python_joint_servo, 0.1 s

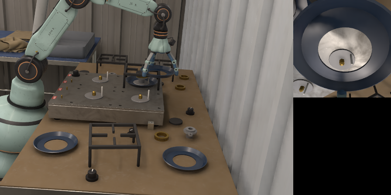R joints -2 16 78 1 75 73, 508 21 192, 0 2 -100, 33 -94 -2, 142, tips 0 -76 147, 72 41 145, -74 42 144. Torso joints 181. Base. Camera 450 -1466 659, 1 93 -37, 100 2 7
arm.servo_j([-0.036, 0.280, 1.356, 0.010, 1.318, 1.269])
arm.gripper.move(0.142)
arm.move_thumb(0.000, -0.076, 0.147)
arm.move_index(0.072, 0.041, 0.145)
arm.move_middle(-0.074, 0.042, 0.144)
torso.move(0.181)
base.move(0.000, 0.000, 0.000)

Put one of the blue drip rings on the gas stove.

arm.servo_j([0.058, 0.183, 1.552, 0.029, 1.231, 1.158])
arm.gripper.move(0.132)
arm.move_thumb(0.000, -0.037, 0.150)
arm.move_index(0.022, 0.014, 0.149)
arm.move_middle(-0.024, 0.015, 0.149)
